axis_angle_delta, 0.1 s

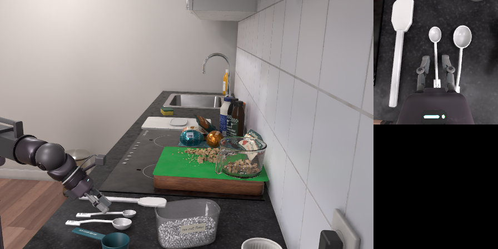R 749 329 942, 43 56 -71, 80 -60 0, 25. Camera 1566 -55 1401, -75 61 -25, 62 78 3

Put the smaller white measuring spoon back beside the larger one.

position: 0.0 0.0 3.0; rotation: 0.80 -0.61 0.00 0.6
